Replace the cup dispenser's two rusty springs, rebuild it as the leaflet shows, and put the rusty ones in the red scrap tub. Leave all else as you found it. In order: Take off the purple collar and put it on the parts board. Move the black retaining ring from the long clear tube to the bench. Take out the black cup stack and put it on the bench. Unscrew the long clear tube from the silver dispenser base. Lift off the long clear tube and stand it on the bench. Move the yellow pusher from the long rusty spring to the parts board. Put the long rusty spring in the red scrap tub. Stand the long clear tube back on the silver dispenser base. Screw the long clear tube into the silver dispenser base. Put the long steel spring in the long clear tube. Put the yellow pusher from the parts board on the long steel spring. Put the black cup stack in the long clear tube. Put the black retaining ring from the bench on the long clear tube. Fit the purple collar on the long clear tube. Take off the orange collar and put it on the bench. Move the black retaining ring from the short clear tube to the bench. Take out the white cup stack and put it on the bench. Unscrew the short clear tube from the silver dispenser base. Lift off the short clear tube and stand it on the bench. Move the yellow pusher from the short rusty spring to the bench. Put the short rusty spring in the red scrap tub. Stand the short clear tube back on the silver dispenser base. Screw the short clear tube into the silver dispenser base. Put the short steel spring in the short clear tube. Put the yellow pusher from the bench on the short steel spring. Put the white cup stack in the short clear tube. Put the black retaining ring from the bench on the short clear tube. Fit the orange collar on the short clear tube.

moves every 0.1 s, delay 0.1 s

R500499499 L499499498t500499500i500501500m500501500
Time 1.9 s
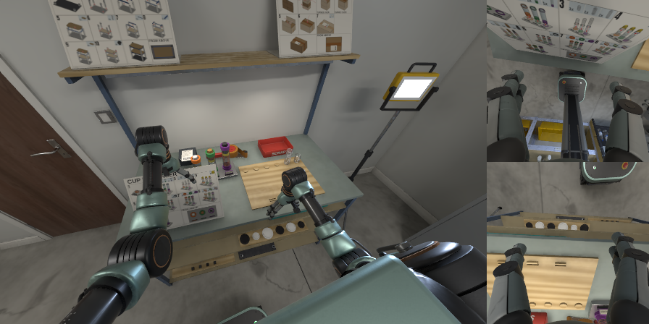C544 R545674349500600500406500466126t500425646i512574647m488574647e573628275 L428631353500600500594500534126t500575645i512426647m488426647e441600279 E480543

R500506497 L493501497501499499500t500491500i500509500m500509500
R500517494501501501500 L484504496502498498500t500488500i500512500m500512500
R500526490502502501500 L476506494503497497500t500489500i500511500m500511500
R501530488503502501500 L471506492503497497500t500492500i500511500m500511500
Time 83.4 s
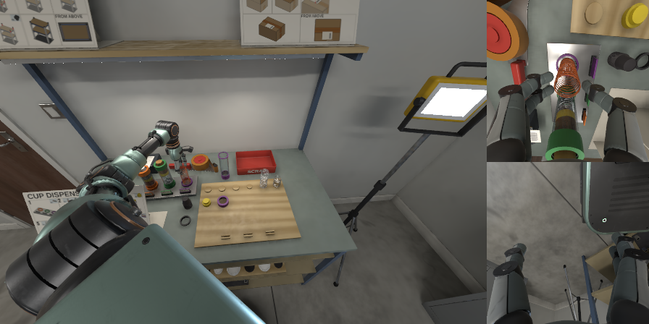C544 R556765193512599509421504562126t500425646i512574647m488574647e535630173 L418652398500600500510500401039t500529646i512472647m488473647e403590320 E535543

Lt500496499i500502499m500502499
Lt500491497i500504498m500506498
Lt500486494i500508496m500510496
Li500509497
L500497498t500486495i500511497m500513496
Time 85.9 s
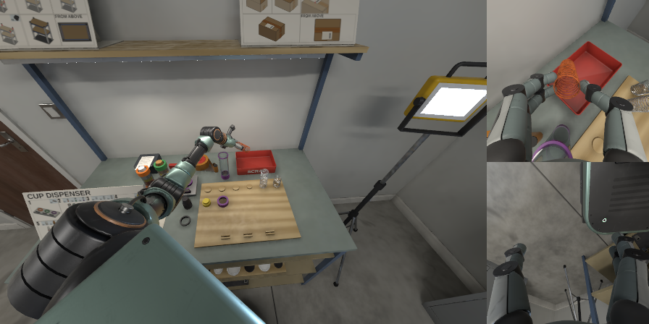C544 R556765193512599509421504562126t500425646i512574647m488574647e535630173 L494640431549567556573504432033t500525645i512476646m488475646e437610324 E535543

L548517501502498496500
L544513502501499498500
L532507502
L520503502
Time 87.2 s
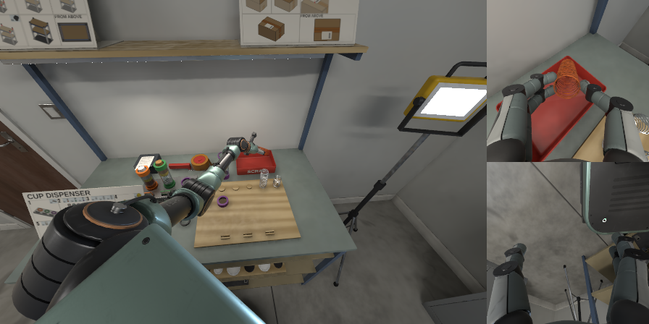C544 R556765193512599509421504562126t500425646i512574647m488574647e535630173 L520650433551562560576500435033t500525645i512475646m488475647e459610325 E535543

L499528500
L500525499
L500517499
L500509499
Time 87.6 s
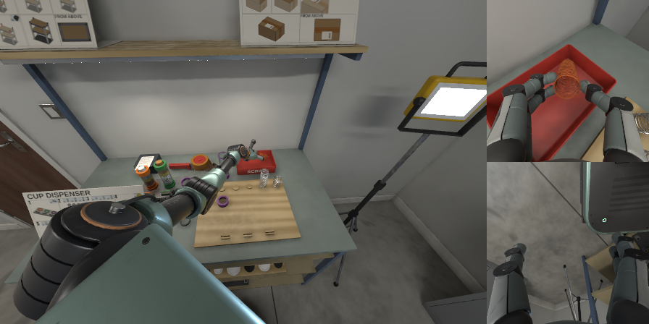C544 R556765193512599509421504562126t500425646i512574647m488574647e535630173 L520662433552562559576500434033t500525645i512475646m488475647e462608325 E535543

hold
hold
hold
Lt500492498i500506499m500507498
L500497499t500497500i500502500m500502500
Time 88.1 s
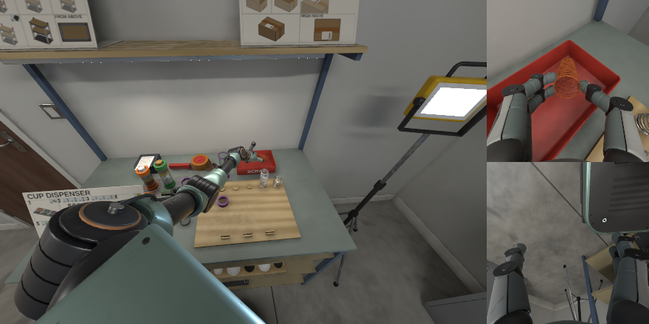C544 R556765193512599509421504562126t500425646i512574647m488574647e535630173 L520664433552562560576500435033t500525645i512475646m488475647e463608326 E535543

Lt500501500i500499500m500499500
L499497498t500502500i500498500m500498500
L499497498t500503500i500497500m500497500
L500496499t500504500i500496500m500496500
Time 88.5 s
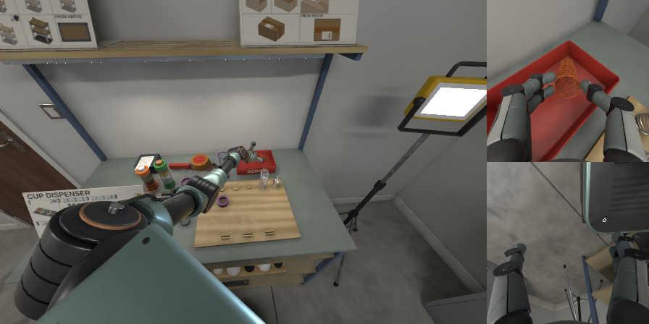C544 R556765193512599509421504562126t500425646i512574647m488574647e535630173 L520664433552562560576500435037t500528646i512474647m488473647e463608326 E535543

L500490499t500511500i500488500m500489500
L499482499t500511500m500489500
L497473498499499500500i500491500
L495466498496497500500
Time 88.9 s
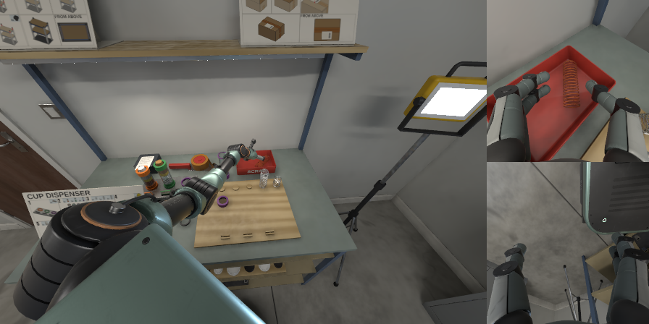C544 R556765193512599509421504562126t500425646i512574647m488574647e535630173 L520659433551562560576500435058t500538646i512463647m488463647e461609325 E535543

L484458498488493500500
L471456496479488500500
L462461493473482502500
L456466491470478503500
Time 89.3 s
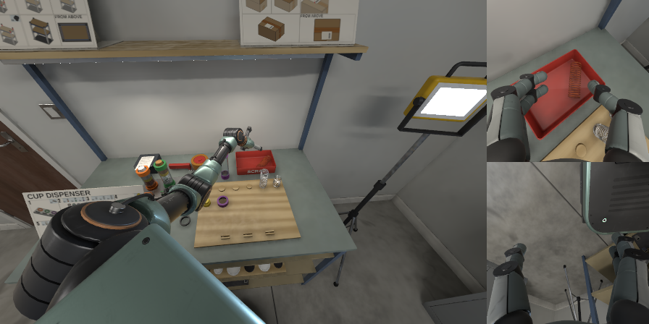C544 R556765193512599509421504562126t500425646i512574647m488574647e535630173 L511643432544574551584488447062t500540646i512461647m488461647e457607327 E535543

L453473488469476505500
L452478485470474507500
L452485481472472509500
L453491479474472511500
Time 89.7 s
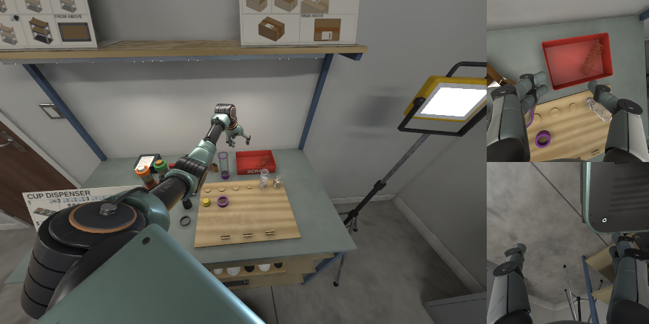C544 R556765193512599509421504562126t500425646i512574647m488574647e535630173 L491633427522594527597481488062t500540646i512461647m488461647e455596336 E535543

L456497478478475511500
L464501479483480510500
L473503483489487507500
L483503488495494504500
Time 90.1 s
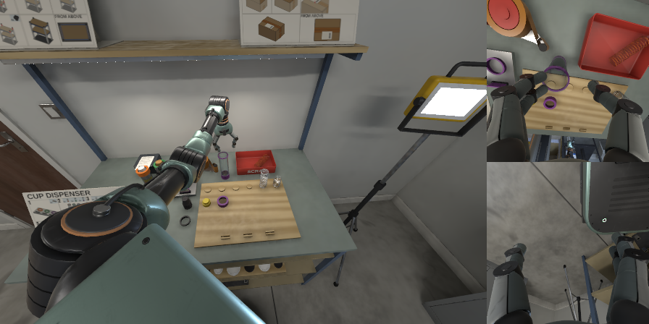C544 R556765193512599509421504562126t500425646i512574647m488574647e535630173 L474632418503600503597497525062t500540646i512461647m488461647e454589340 E535543

L492502493498498502500
hold
hold
hold
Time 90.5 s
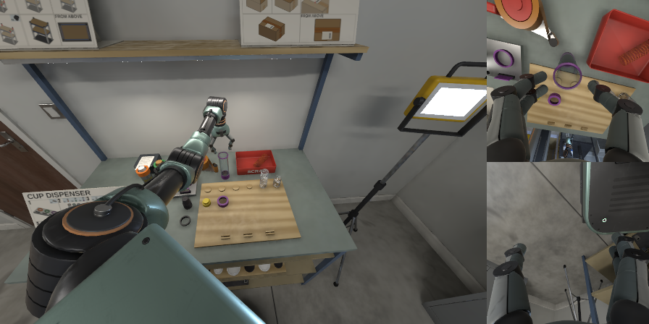C544 R556765193512599509421504562126t500425646i512574647m488574647e535630173 L470633416500600500596500528062t500540646i512461647m488461647e452589339 E535543

hold
hold
hold
hold
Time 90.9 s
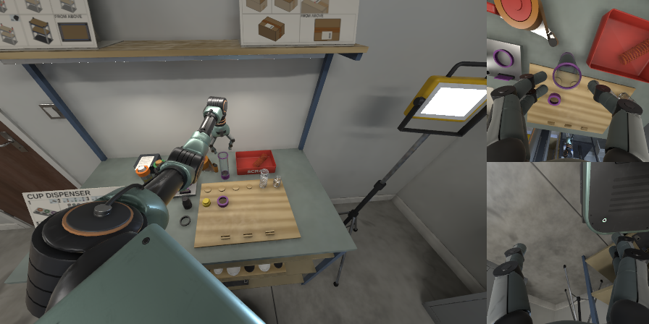C544 R556765193512599509421504562126t500425646i512574647m488574647e535630173 L470634416500600500596500528062t500540646i512461647m488461647e452589339 E535543

L500505498
L500512498
L500521497
L500526498500500500500
L500529498
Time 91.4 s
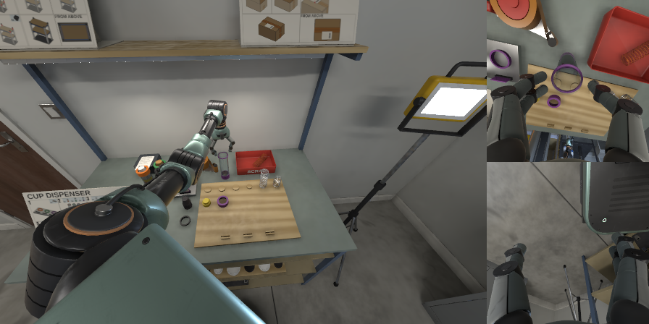C544 R556765193512599509421504562126t500425646i512574647m488574647e535630173 L470639416500600500596500528062t500540646i512461647m488461647e452591339 E535543

L500526498
L500521498
L500514498
L500506499
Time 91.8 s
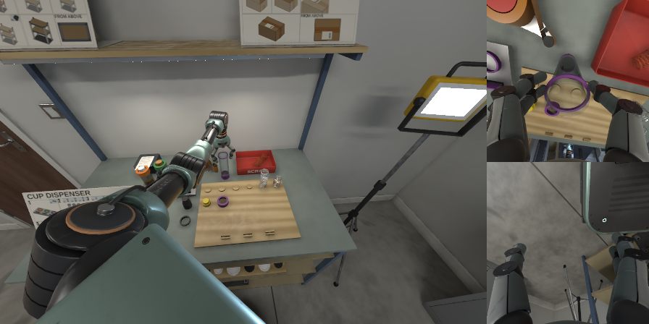C544 R556765193512599509421504562126t500425646i512574647m488574647e535630173 L470650415500600500596500528062t500540646i512461647m488461647e453593338 E535543

hold
hold
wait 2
Lt500496500i500504500m500504500
Lt500488500i500512500m500512500
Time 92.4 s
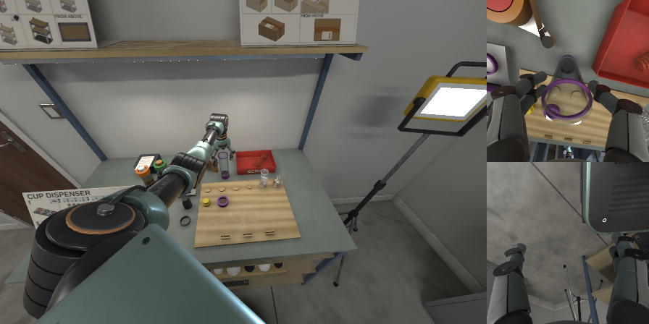C544 R556765193512599509421504562126t500425646i512574647m488574647e535630173 L470652415500600500596500528062t500540646i512461647m488461647e454593337 E535543

Lt500488500i500512500m500512500
Lt500488500i500512500m500512500
Lt500496498i500502499m500503499
Lt500487495i500508497m500509497
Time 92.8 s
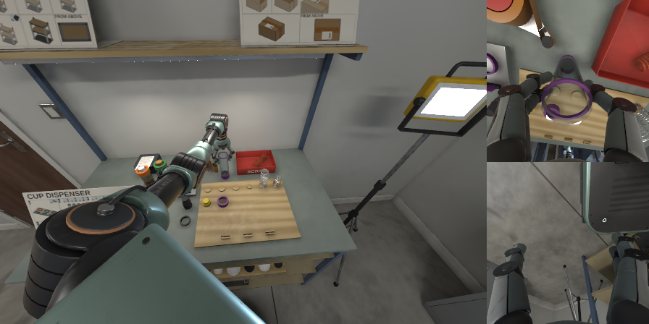C544 R556765193512599509421504562126t500425646i512574647m488574647e535630173 L470652415500600500596500528045t500531646i512470647m488469647e454593337 E535543

Lt500478492i500515496m500516495
Lt500476492i500517496m500518495
L500498498t500476492i500518495m500520494
Li500518495
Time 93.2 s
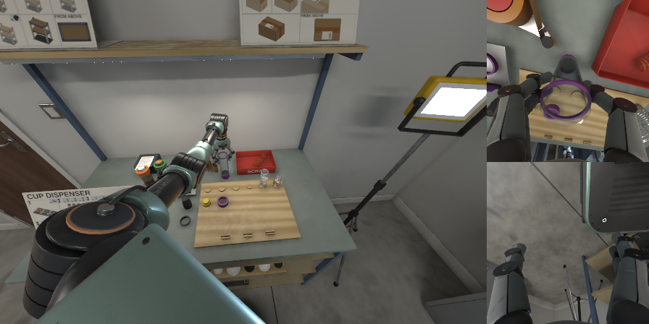C544 R556765193512599509421504562126t500425646i512574647m488574647e535630173 L470652415500600500596500528043t500530645i512470646m488469647e454593337 E535543

hold
hold
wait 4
L500489498
L498480497
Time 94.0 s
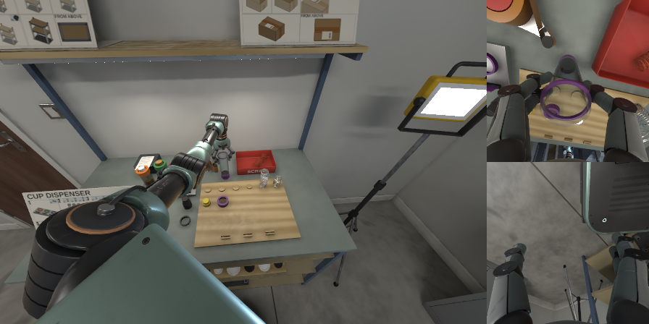C544 R556765193512599509421504562126t500425646i512574647m488574647e535630173 L470652415500600500596500528042t500530645i512470646m488470646e453593337 E535543

L488471494499496501500
L475467491498492502500
L461469487498489503500
L451475484497487504500
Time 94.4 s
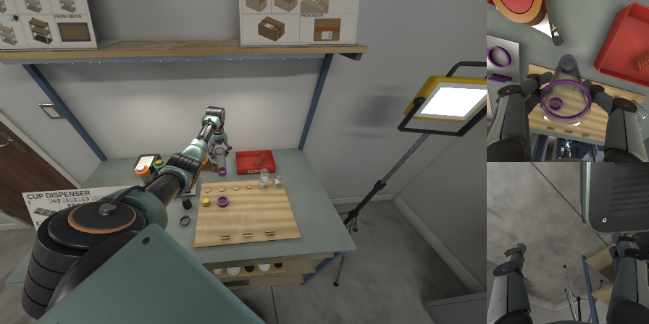C544 R556765193512599509421504562126t500425646i512574647m488574647e535630173 L465642414499600499594502533042t500530645i512470646m488470646e448593337 E535543

L445481482497486504500
L445487482497486504500
L444493482497486505500
L445499483498486505500
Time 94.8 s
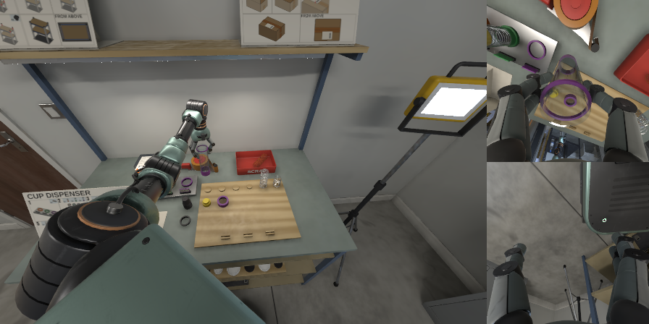C544 R556765193512599509421504562126t500425646i512574647m488574647e535630173 L443634407493600495586508551042t500530645i512471646m488470646e431594334 E535543

L453507486499489504500
L462513489499493502500
L476516493499497501500
L491514496499499501500
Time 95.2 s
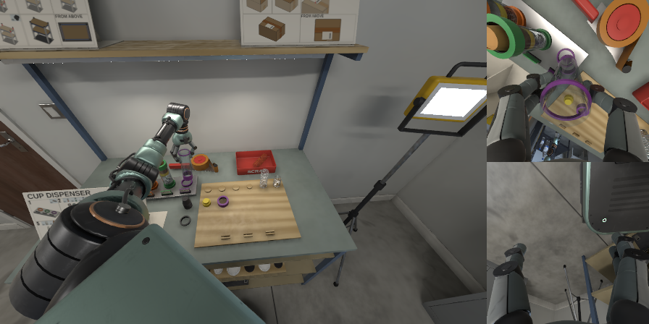C544 R556765193512599509421504562126t500425646i512574647m488574647e535630173 L423637402489599491576514563042t500530645i512471646m488470646e417592330 E535543

L500508498
hold
hold
L500498498501500500500
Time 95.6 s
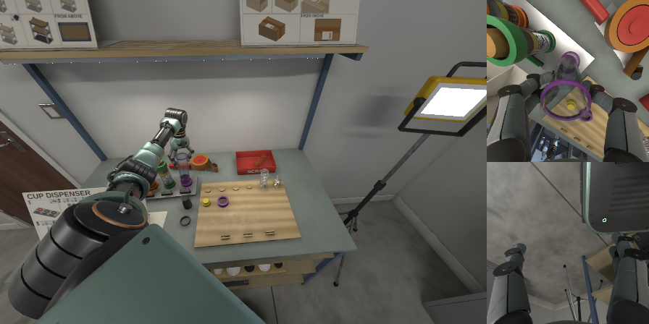C544 R556765193512599509421504562126t500425646i512574647m488574647e535630173 L420642401489599490575515564042t500530645i512471646m488470646e416592329 E535543

hold
R500500499
L500499499
L500502500499500500500
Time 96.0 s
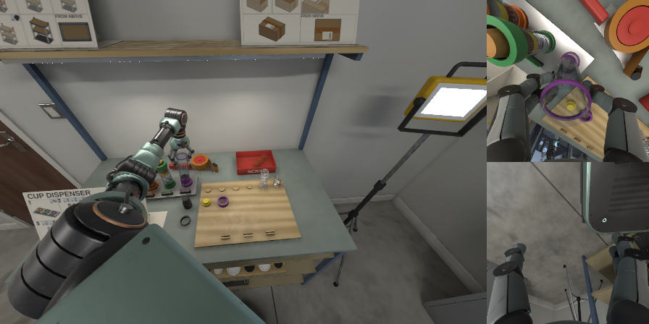C544 R556765193512599509421504562126t500425646i512574647m488574647e535630173 L420642401489599491575515564042t500530645i512471646m488470646e416592328 E535543

L500504501498500500500
L500504501
L501502500
L502500500
